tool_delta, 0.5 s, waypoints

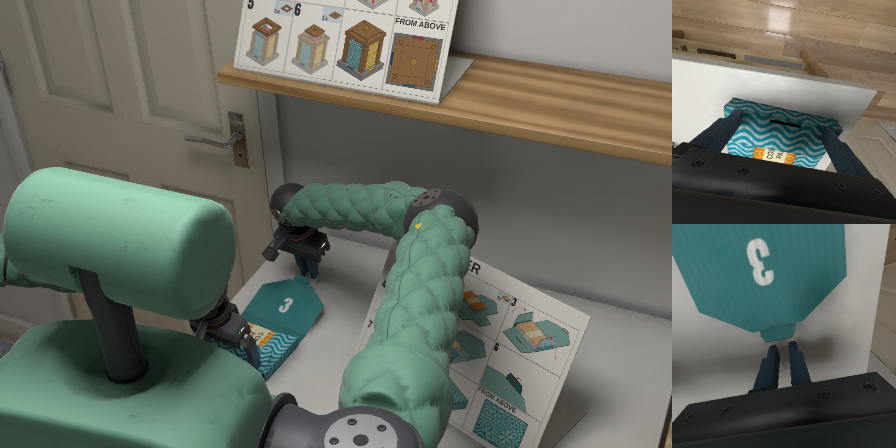R -122 1223 1549, 10 98 17, -86 0 51, 15. L -271 1224 1296, 11 98 18, -86 0 51, 110. Base. Camera 2065, -3 58 82, 100 5 0

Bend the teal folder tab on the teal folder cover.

R509500492500500500485 L502501506500500500500 B500500500
